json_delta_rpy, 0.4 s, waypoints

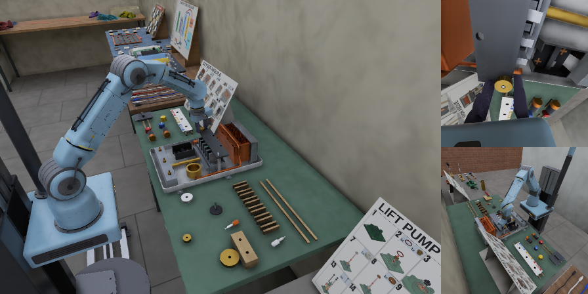R 601 233 102, 0 -1 -100, -92 -40 0, 35. Base. Camera 284 -844 772, 30 77 -57, 92 -38 -3

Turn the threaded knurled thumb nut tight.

{"arm": {"position": {"x": 10.3, "y": -7.3, "z": 0.3}, "rotation": {"roll": 0.4, "pitch": 0.5, "yaw": 47.9}}}
